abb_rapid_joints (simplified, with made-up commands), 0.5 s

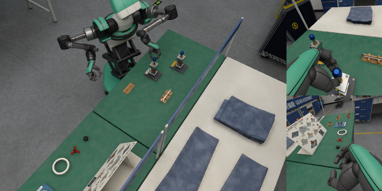R joints 111 99 -71 122 60 -73 111, 529 -455 271, 69 26 -67, 34 -94 -2, 7, tips 17 32 106, 18 63 108, 7 43 74, -10 40 66, -21 39 59. L joints 132 22 -98 109 76 -103 152, 525 24 198, 38 -22 -90, -47 -88 2, 20, tips 14 -28 124, 23 -63 125, 6 -62 125, -10 -43 56, -22 -42 51. Torso joints 152. Base. Camera 1510 -753 1574, -45 31 -84, 55 84 2
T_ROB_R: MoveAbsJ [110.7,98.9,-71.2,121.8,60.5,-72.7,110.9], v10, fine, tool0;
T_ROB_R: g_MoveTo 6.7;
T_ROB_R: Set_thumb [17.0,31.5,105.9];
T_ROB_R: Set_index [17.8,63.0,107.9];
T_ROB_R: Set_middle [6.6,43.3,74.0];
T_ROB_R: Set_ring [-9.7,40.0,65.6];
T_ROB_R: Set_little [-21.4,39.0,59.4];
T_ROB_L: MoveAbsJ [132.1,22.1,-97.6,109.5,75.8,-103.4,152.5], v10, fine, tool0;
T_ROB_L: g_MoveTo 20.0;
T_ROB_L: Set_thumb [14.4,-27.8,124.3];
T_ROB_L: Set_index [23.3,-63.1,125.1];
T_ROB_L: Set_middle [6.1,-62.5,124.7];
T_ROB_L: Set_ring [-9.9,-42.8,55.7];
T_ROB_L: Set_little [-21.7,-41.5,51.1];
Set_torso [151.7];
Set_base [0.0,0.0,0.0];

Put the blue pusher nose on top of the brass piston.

T_ROB_R: MoveAbsJ [110.6,98.8,-71.3,121.7,60.4,-72.7,110.9], v10, fine, tool0;
T_ROB_R: Set_thumb [17.1,31.4,105.9];
T_ROB_R: Set_index [17.4,63.0,107.6];
T_ROB_R: Set_middle [6.6,43.4,74.2];
T_ROB_R: Set_ring [-9.7,39.7,65.3];
T_ROB_R: Set_little [-21.0,39.3,58.6];
T_ROB_L: MoveAbsJ [131.1,22.0,-98.3,109.9,74.7,-102.8,153.3], v20, fine, tool0;
T_ROB_L: g_MoveTo 4.8;
T_ROB_L: Set_thumb [16.4,-40.3,121.0];
T_ROB_L: Set_index [22.7,-54.3,122.2];
T_ROB_L: Set_middle [6.1,-59.0,123.1];
T_ROB_L: Set_ring [-10.0,-43.0,55.3];
T_ROB_L: Set_little [-21.3,-41.5,51.2];
Set_base [0.0,-0.1,0.0];
